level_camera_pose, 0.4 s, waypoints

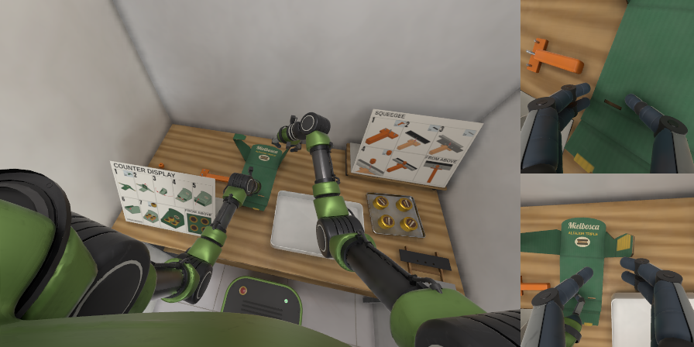R 110 703 576, 2 94 34, 99 3 -13, 39, tips 0 -29 146, 12 26 146, -12 28 146. L -83 889 481, -35 83 44, 93 36 5, 49, tips 0 34 145, 12 -32 147, -12 -32 147. Base. Head 12 58. Camera 922, 0 85 53, 100 0 0
R528676394502594534599503487039t500500500i500500500m500500500 L479722370465583544593536505049t500500500i500500500m500500500 B500500500 E500500

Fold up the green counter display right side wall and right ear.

R529677402499595531596510472040i500503501 L479724370464583542593538504062t500514501
